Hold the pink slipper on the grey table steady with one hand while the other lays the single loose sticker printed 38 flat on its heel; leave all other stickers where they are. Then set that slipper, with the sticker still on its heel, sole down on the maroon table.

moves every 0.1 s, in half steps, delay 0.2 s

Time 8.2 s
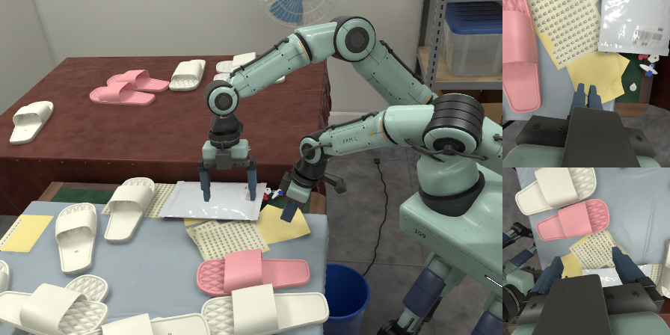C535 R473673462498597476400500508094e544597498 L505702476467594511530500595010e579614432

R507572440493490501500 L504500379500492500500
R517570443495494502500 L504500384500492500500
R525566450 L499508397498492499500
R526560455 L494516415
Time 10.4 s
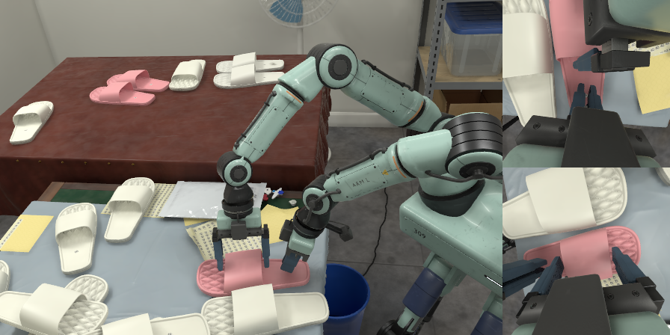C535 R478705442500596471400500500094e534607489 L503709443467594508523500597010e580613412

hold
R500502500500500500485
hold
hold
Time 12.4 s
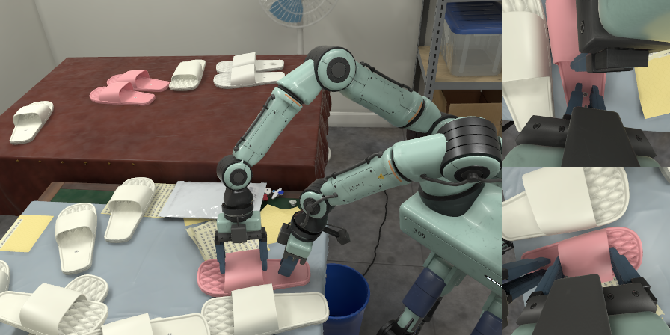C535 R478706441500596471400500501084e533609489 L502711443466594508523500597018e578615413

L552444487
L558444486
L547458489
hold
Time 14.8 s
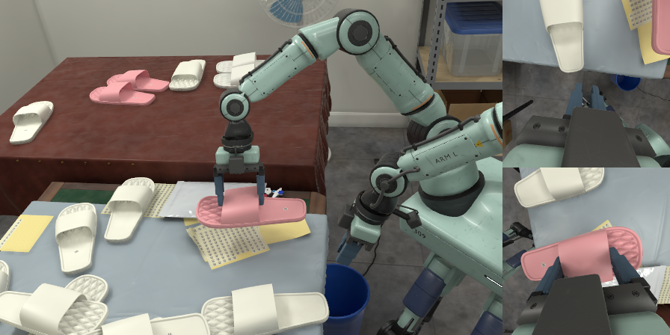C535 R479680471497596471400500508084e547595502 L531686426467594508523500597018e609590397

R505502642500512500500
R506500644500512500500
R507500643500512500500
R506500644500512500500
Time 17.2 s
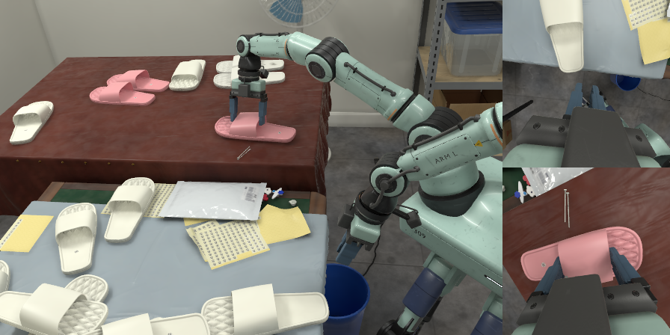C535 R483691580488596473407499538084e539626540 L531686426467594508523500597018e609590397

hold
R500502500
R500506500
R500508500
R500510500
R500510500
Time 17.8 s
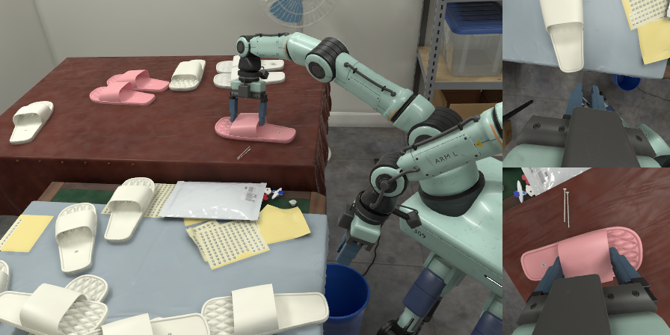C535 R483691580488596473407499538084e539626540 L531686426467594508523500597018e609590397

R500510500
R500510500
R500498500
hold
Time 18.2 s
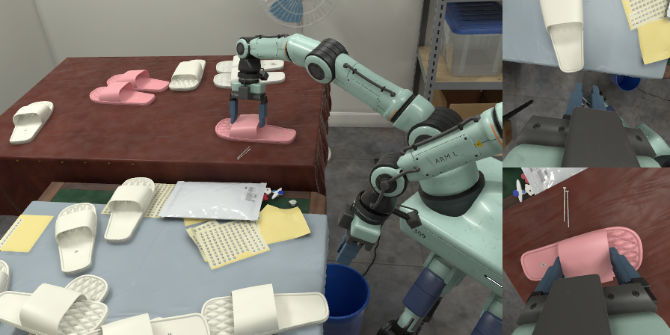C535 R483693579489596473407500537084e539627540 L531686426467594508523500597018e609590397

hold
hold
hold
hold
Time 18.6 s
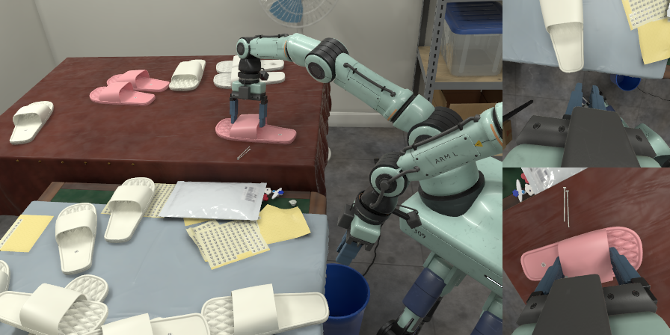C535 R483692579489596473407500538084e539627540 L531686426467594508523500597018e609590397

R499500502500500500510
hold
hold
hold
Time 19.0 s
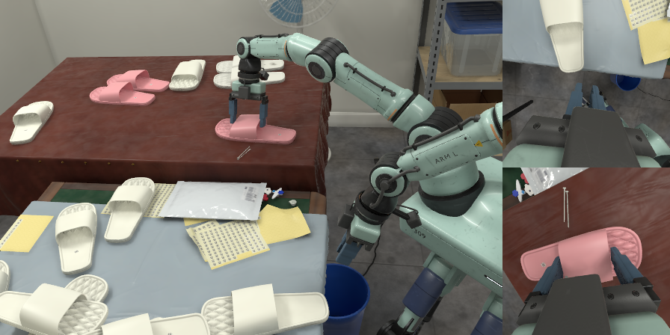C535 R482692579489596473407499537094e539627540 L531686426467594508523500597018e609590397

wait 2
R499496497
R498482495
R499464490
R503446486
R514434478
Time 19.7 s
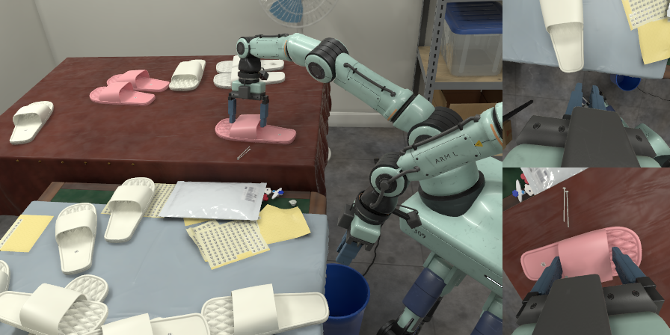C535 R482692579489596473407500538094e539627540 L531686426467594508523500597018e609590397

R536428467
R556430460
R566434458
R564444462
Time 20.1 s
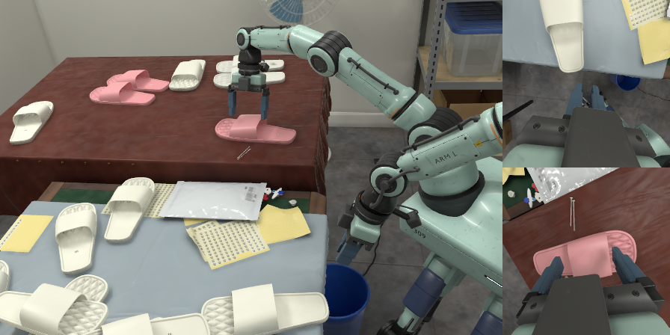C535 R484683577488596473407499538094e541620537 L531686426467594508523500597018e609590397

R552456467498500499500
R538468475
hold
hold
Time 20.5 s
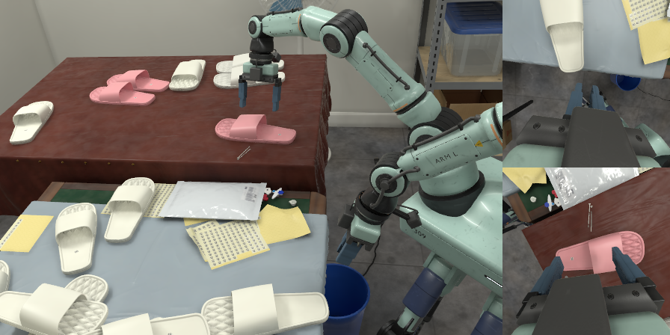C535 R493674571488596473407499538094e548605530 L531686426467594508523500597018e609590397

hold
hold
hold
hold
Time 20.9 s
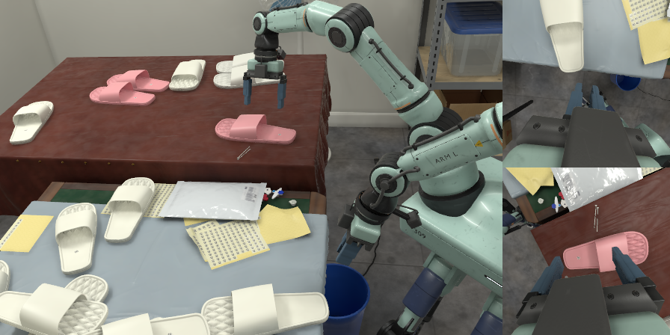C535 R496671569489596473407500538094e550602528 L531686426467594508523500597018e609590397

hold
R500500500
hold
hold
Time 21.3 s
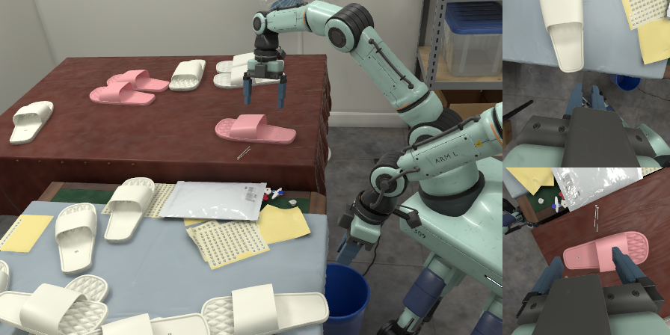C535 R496671569489595473407500538094e550602528 L531686426467594508523500597018e609590397

hold
hold
hold
hold
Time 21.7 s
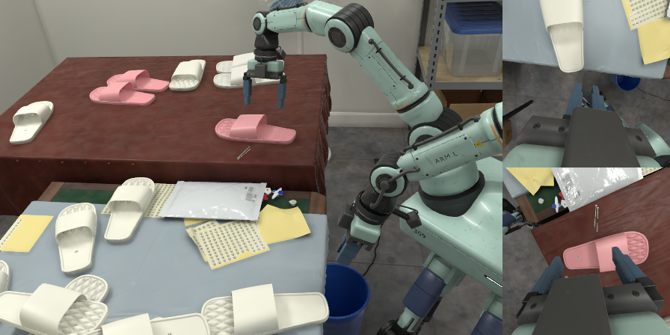C535 R496671569489595473407500538094e550602528 L531686426467594508523500597018e609590397

done
